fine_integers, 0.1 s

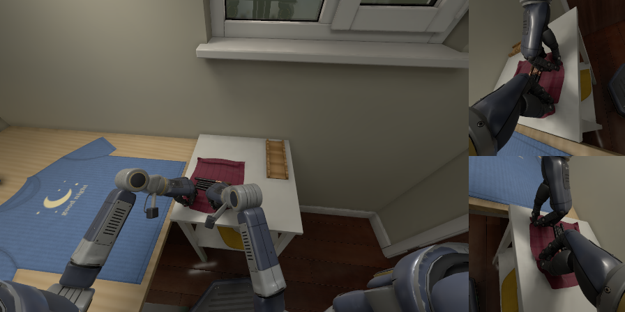R 406 43 815, 2 2 -100, 75 66 3, 0, tips 15 37 125, 24 50 126, 6 51 126, -10 40 66, -21 39 60. L 429 146 816, 1 -2 -100, -36 93 -3, 0, tips 14 -37 126, 21 -50 126, 4 -51 126, -13 -48 122, -28 -53 109. Base. Camera 109 -4 1423, 67 -4 -74, -6 -100 0
40645,4288,81545,12854,28542,397,0,1485,3694,12471,2420,4961,12553,622,5107,12562,-976,4039,6588,-2107,3924,5968,42877,14619,81617,-5716,30813,-409,0,1427,-3722,12567,2119,-5046,12568,375,-5134,12569,-1305,-4843,12217,-2809,-5272,10948,0,0,0

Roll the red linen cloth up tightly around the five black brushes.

40822,4350,81297,12847,28533,386,0,1485,4294,12471,2326,4677,12492,622,4607,12562,-946,4063,6579,-2081,3928,5979,43019,14483,81307,-5722,30819,-438,33,1527,-4522,12267,2119,-4646,12368,375,-4934,12469,-1295,-4781,12201,-2794,-4855,10940,6,-4,0
